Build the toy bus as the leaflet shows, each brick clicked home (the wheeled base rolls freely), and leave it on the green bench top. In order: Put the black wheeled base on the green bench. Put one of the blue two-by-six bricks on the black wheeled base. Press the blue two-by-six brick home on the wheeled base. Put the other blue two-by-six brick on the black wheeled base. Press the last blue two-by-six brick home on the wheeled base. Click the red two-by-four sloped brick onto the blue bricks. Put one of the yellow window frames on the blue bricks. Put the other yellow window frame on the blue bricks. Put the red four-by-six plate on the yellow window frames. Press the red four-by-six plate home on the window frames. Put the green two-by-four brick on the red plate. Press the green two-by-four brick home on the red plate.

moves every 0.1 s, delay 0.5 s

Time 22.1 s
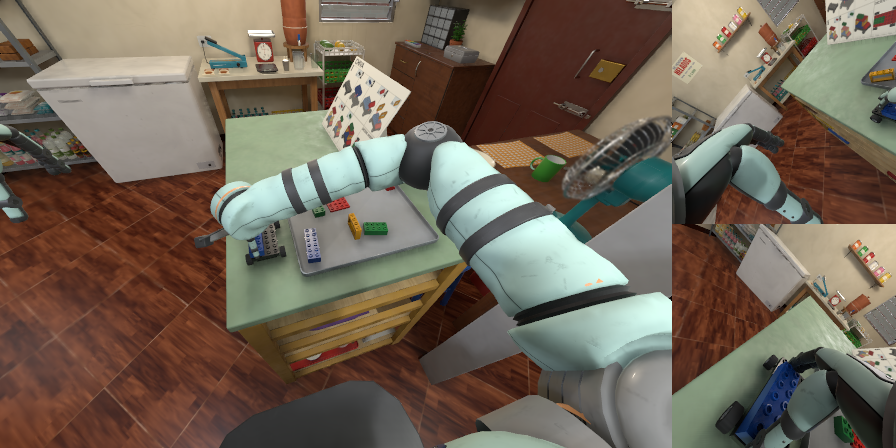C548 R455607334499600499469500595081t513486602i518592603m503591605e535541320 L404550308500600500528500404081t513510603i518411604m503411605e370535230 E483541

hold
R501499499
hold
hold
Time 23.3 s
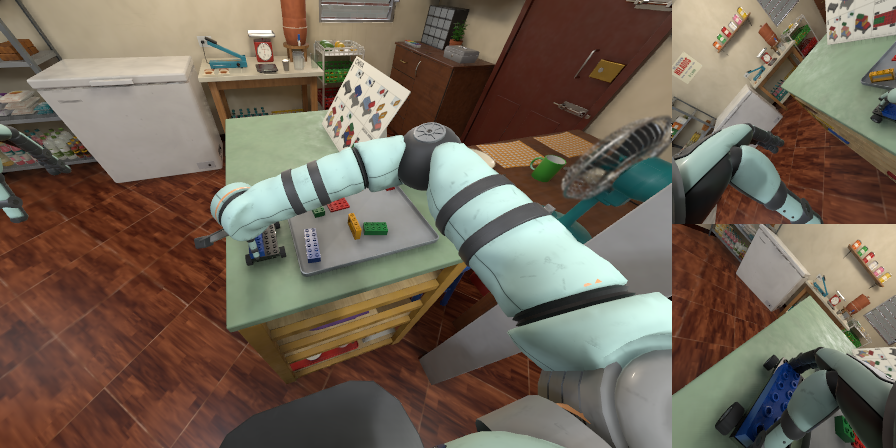C548 R455607334499600499469500595081t512485601i518591603m503591605e535541320 L404550308500600500528500404081t513510603i518411604m503411605e370535230 E483541

Rt500497497i500506497
Rt501500499i500503498
hold
Rt501502501
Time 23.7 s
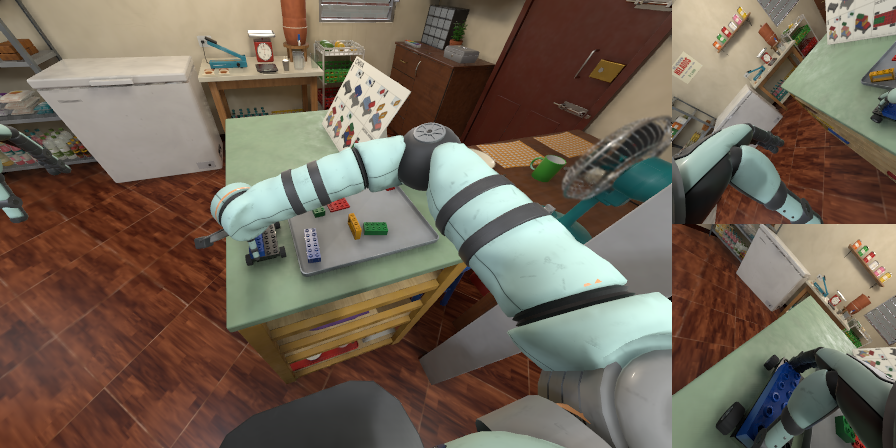C548 R455607334499600499469500595081t512481599i517593602m503592604e535541320 L404550308500600500528500404081t513510603i518411604m503411605e370535230 E483541

R501494499
R501490498
R501486497
R501485498501500499500t500504502i500498502m500495503
R501487498t500509505i500493505m500489505
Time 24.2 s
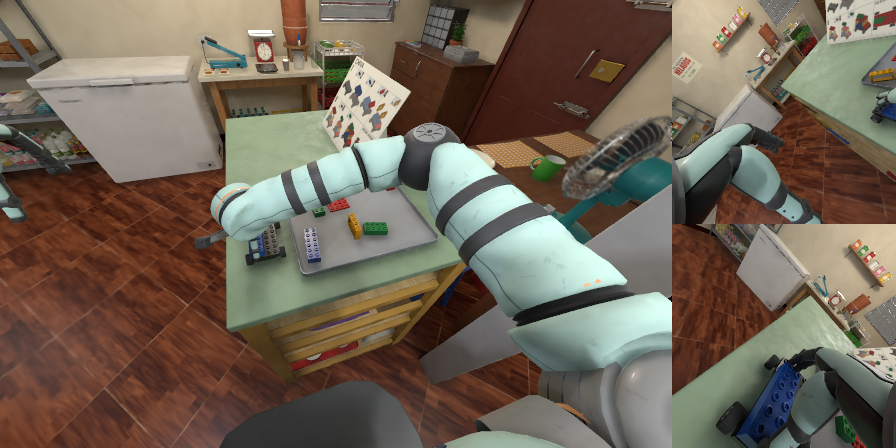C548 R455607334499600499469500595081t512480598i518598599m503599600e535541320 L404550308500600500528500404081t513510603i518411604m503411605e370535230 E483541

R501492498t500511505i500490506m500487504
Ri500487505m500488502
Rt500509503i500486503m500490501
Rt500509501m500488500
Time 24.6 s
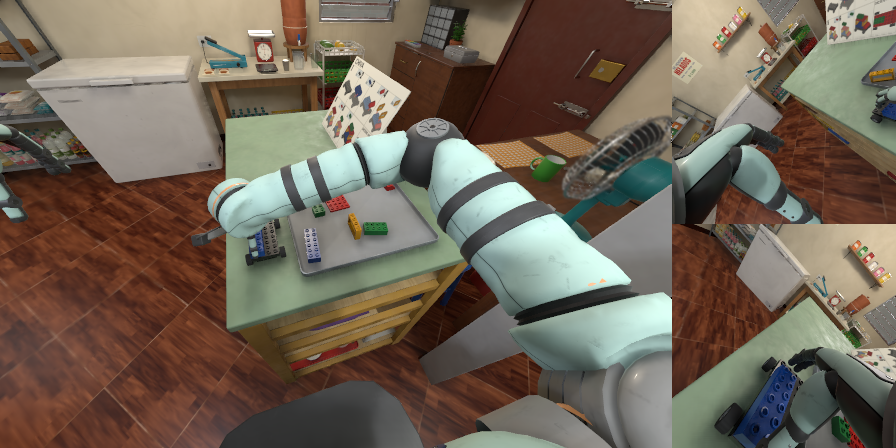C548 R455603333499600499469500595081t513480598i518598599m503599600e535539320 L404550308500600500528500404081t513510603i518411604m503411605e370535230 E483541

R502499499i500490500m500489500
Ri500492500m500495500
Rt500504500i500497500m500497500
Rt500506500i500497500
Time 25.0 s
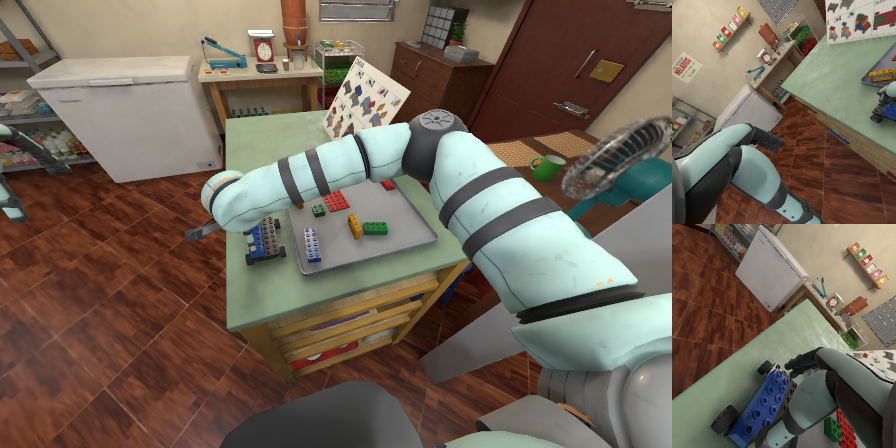C548 R455600333500600500469500595081t512490603i518588604m503586605e535537320 L404550308500600500528500404081t513510603i518411604m503411605e370535230 E483541

R501499500t500506500
Rt500505500
Rm500498500
Rm500499500
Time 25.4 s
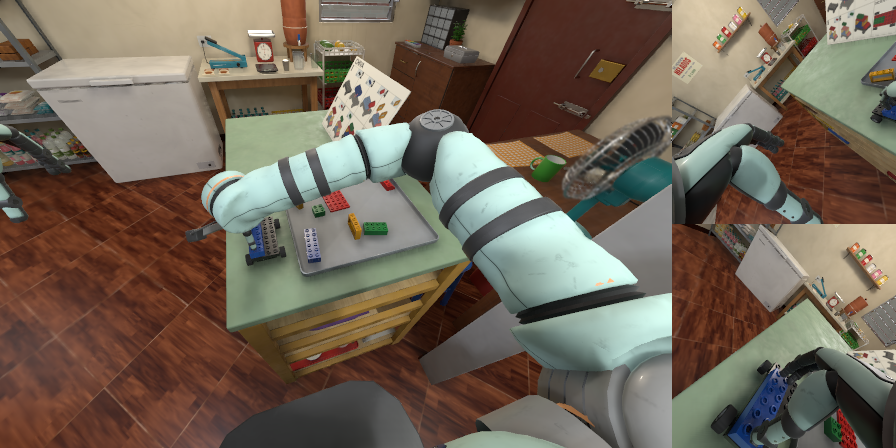C548 R455600333500600500469500595062t513499604i517574606m503573605e535537320 L404550308500600500528500404081t513510603i518411604m503411605e370535230 E483541

Rt500503500i500499500
R502498499t500501500i500500499
hold
R502498499i500501500
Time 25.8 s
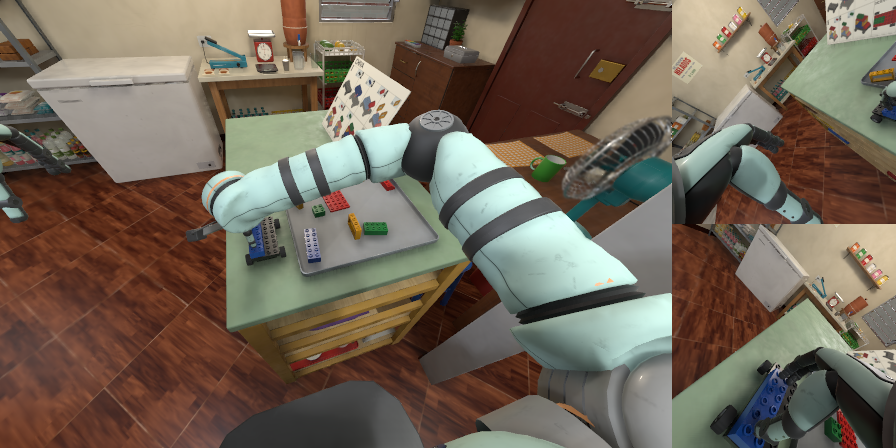C548 R455601333500600500469500595054t513505604i517572606m503572605e535537320 L404550308500600500528500404081t513510603i518411604m503411605e370535230 E483541

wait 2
R501500500
R501501500
R501503499
R502504499
R502505500
R502507500
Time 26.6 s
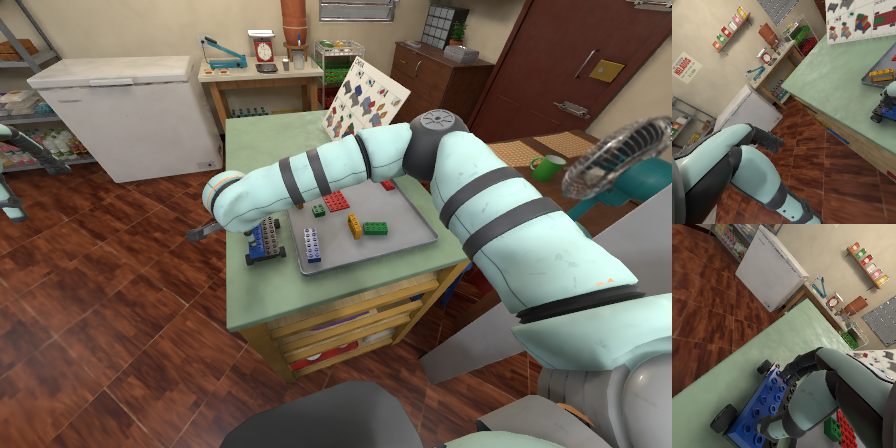C548 R455600333500600500469500595052t513507604i517572605m503571605e535537320 L404550308500600500528500404081t513510603i518411604m503411605e370535230 E483541

R502510500
R503513500
R503515500
R502518500m501501501
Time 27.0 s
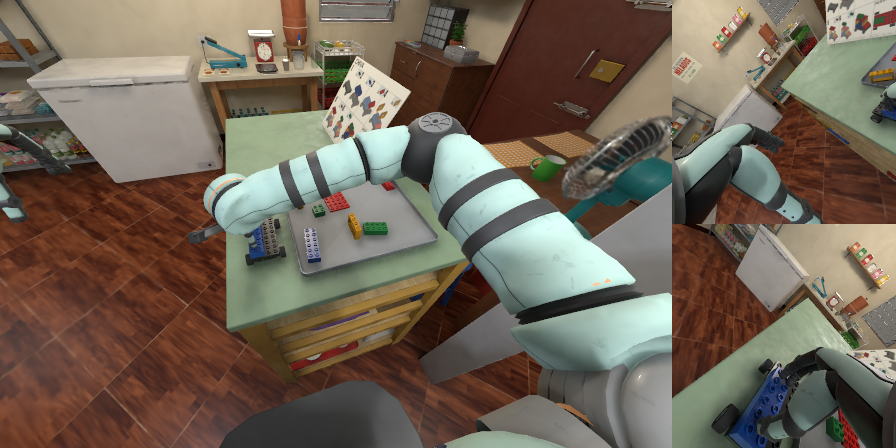C548 R455602333500600500469500595052t513507604i517572605m503571605e535538320 L404550308500600500528500404081t513510603i518411604m503411605e370535230 E483541

R502519500i501501500
R502520500t499502501m501502501
hold
Ri501502500
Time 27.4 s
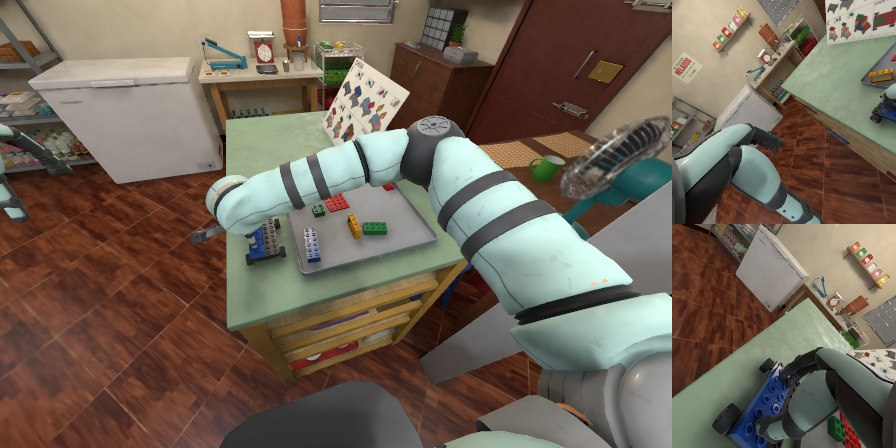C548 R455603334500600500469500595052t513506604i517571605m503571605e535539321 L404550309500600500528500404081t513510603i518411604m503411605e370535231 E483541

R500500502500500500500t498504501i501501500m500502502 L499500503
hold
hold
Rt501499500
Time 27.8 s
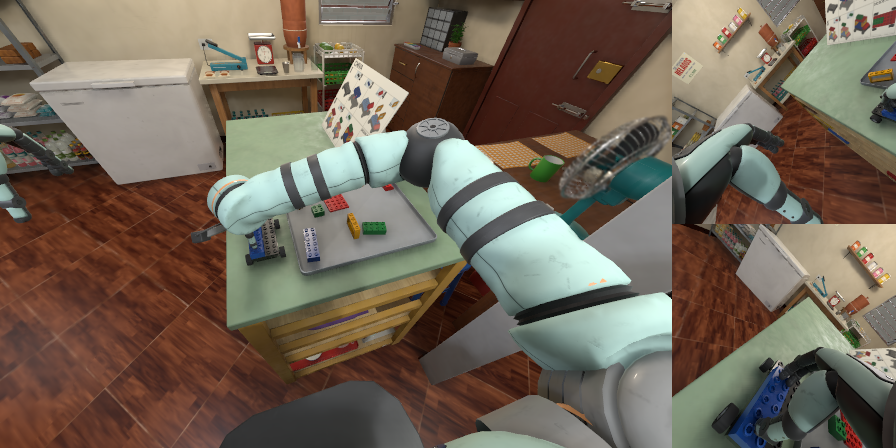C548 R455603335499600499469500595052t513506604i518570605m504570605e534540322 L403550309500600500528500404081t513510603i518411604m503411605e369536232 E483541

R502501496i499499500
R502500498
hold
R501501500m500501500
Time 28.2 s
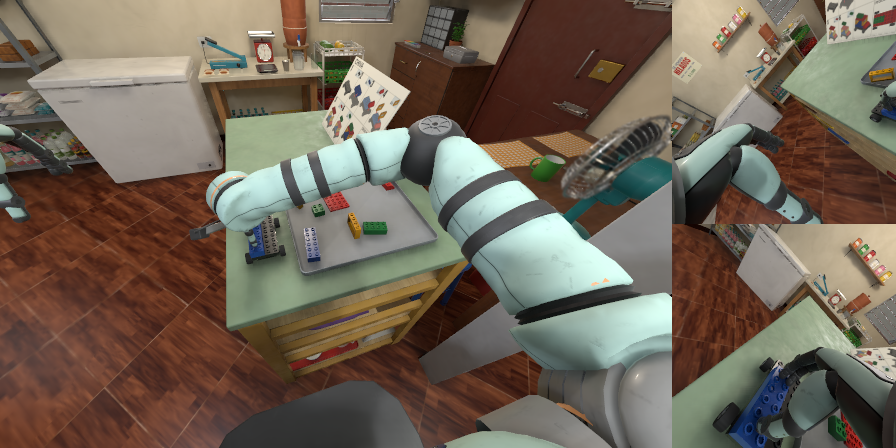C548 R455602335500600498470501595051t512509605i518572605m504571605e535539320 L404550309500600500528500404081t513510603i518411604m503411605e370535230 E483541

hold
L502499499
Ri500499500
hold
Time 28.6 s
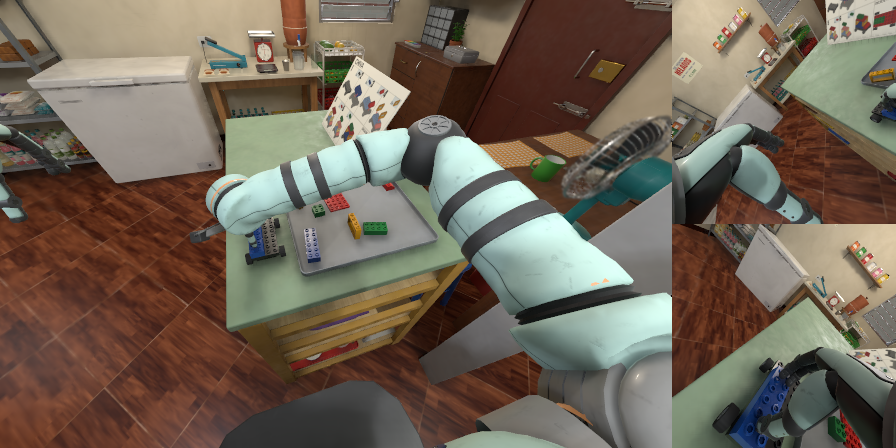C548 R455603334499600500469500595051t513508605i518572605m504571606e535539320 L404550308500600500528500404081t513510603i518411604m503411605e370535230 E483541

hold
hold
Ri500498500
R501502499498500500500
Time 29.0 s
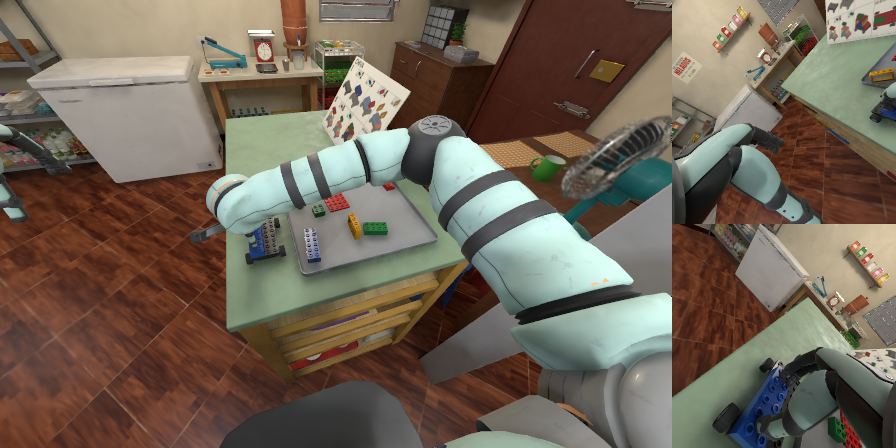C548 R455603334499600500469500595051t513508605i517572605m503571606e535539320 L404550308500600500528500404081t513510603i518411604m503411605e370535230 E483541

R502505499
R502507499498500499500m500501500
R502509500497500499500i501499500
R502511500
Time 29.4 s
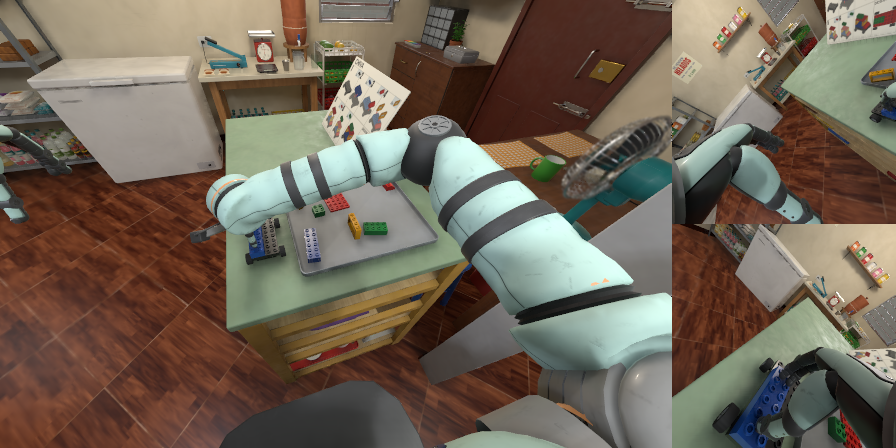C548 R455603334499600500469500595051t513508605i517571605m503571606e535539320 L404550308500600500528500404081t513510603i518411604m503411605e370535230 E483541

R502510500497500499500i501499501
R502511499
Ri500500501m499502502
hold
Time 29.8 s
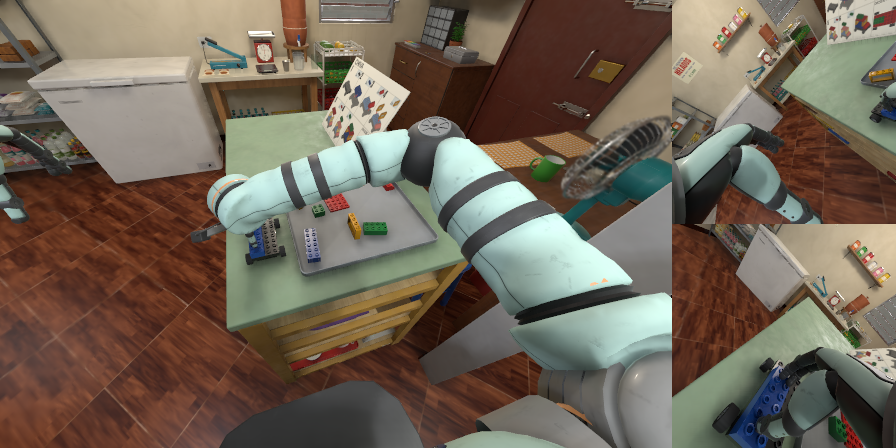C548 R455603335499600499469501595050t513508605i517571605m504571605e535539321 L404550308500600500528500404081t513510603i518411604m503411605e370535230 E483541

hold
Rm499502502
R502511499496500499500
Rt500499499
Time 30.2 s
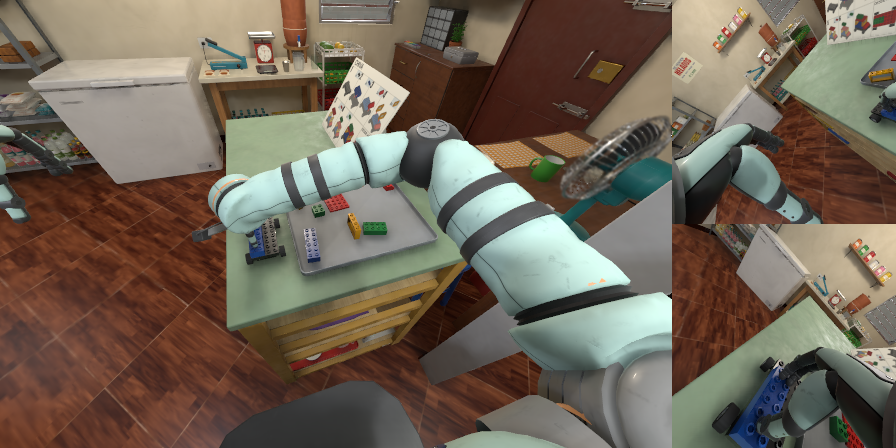C548 R455604335500600499469501595050t513508605i518570605m504571604e535540321 L404550309500600500528500404081t513510603i518411604m503411605e370535231 E483541

Ri501500500
R502513499m499502503
R503514499497500499500
R503515498t500500501i501500500m499503503
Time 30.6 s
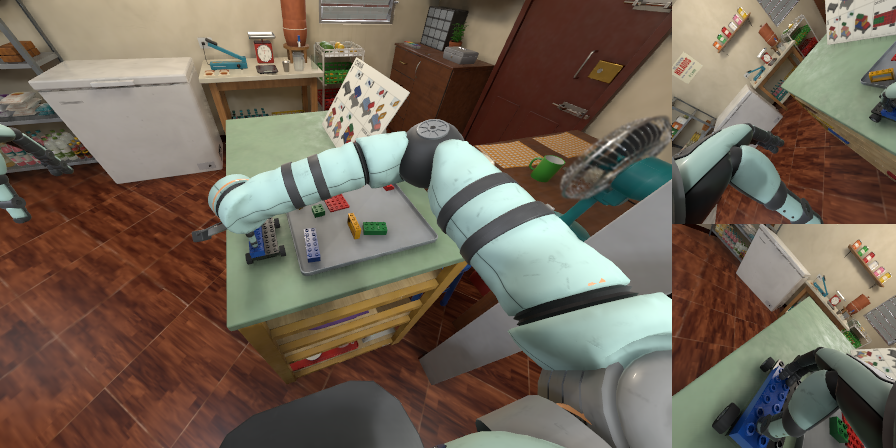C548 R455604335499600499469501595050t513508605i518570606m504571604e535540321 L404550309500600500528500404081t513510603i518411604m503411605e370535231 E483541

hold
hold
Rm499504503
Rt500501500
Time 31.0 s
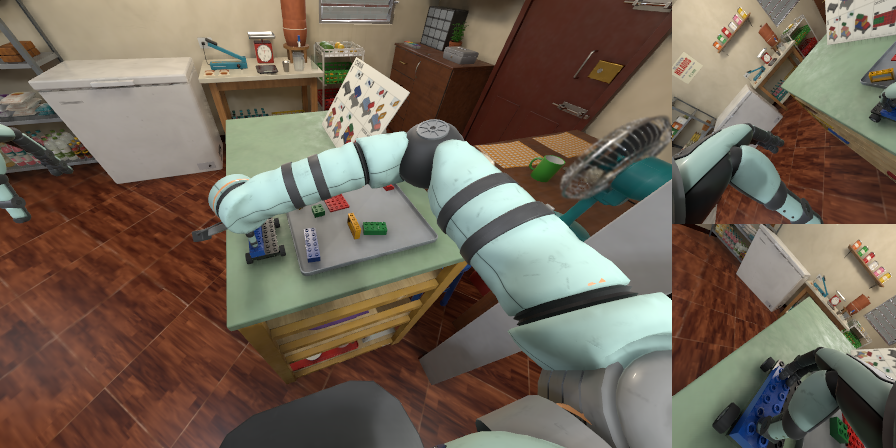C548 R455604336499600499469501595051t512507604i518571605m504570604e535540321 L404550309500600500528500404081t513510603i518411604m503411605e370535231 E483541

Ri501501500m499505503
R502516499
Rm499505503
R503516499497500499500i501501501
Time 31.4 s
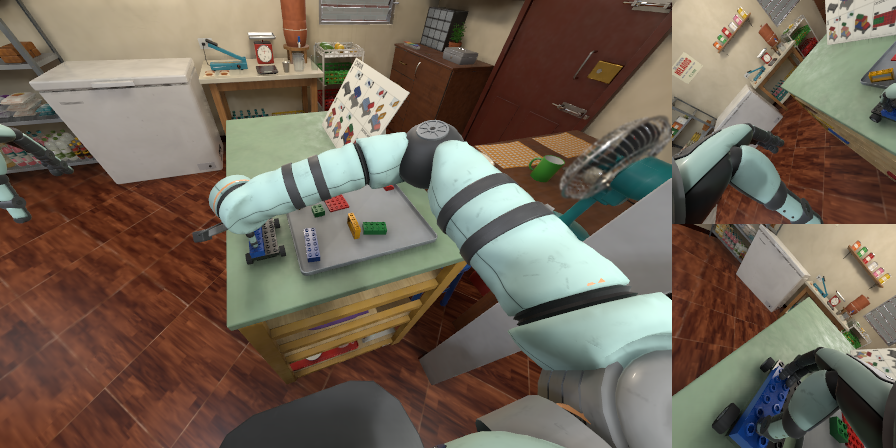C548 R455604336499600499469501595050t513507604i518570605m504570605e535540322 L404550309500600500528500404081t513510603i518411604m503411605e370536232 E483541

Rm499505503
R502516499498500499500
R502516499499500500500
R503516499499500500500
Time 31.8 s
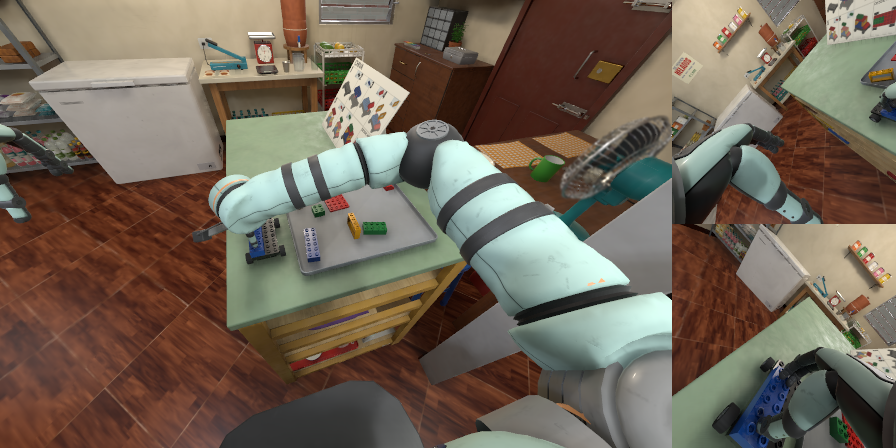C548 R455604336499600499469500595050t512508604i518571605m503570605e534540322 L404550309500600500528500404081t513510603i518411604m503411605e370535232 E483541

Ri500499500
Rt500499501i500499500
hold
hold
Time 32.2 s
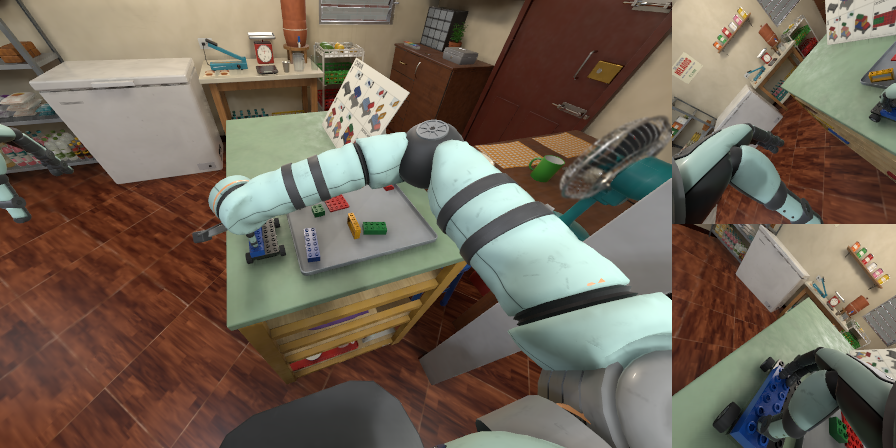C548 R455604336499600500469499595050t513508604i518572606m503571605e534540322 L404550309500600500528500404081t513510603i518411604m503411605e370535232 E483541

R502512500
R502509500i500499500m499505502
R502506500499501500500t500499500
R503503499
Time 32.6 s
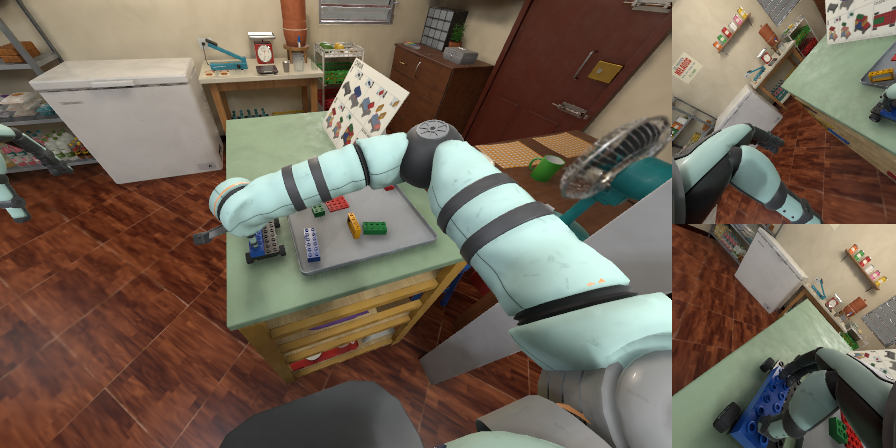C548 R455604336499600501469498595051t513508604i518572606m503571606e535540322 L404550309500600500528500404081t513510603i518411604m503411605e370535232 E483541

R503502498t501501500m500499500
R503501499t501505500i500496500m500496499
hold
Rt500498500i500501500m500501500
